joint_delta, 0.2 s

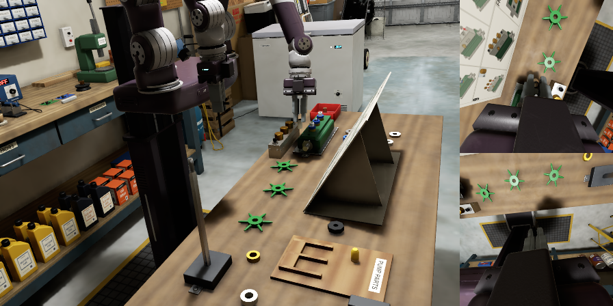R joints 16 -8 25 132 0 31 -20, 278 -249 1078, 0 0 -100, 8 -100 0, 5. L joints -13 10 61 85 52 25 -117, 396 38 948, 6 -35 -94, -99 -15 0, 13. Torso joints 794. Base. Camera 771 -1109 1385, -44 80 -40, 89 44 -11

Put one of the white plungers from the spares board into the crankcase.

R502500500500501500497495 L499500499501499499502487 B500553500
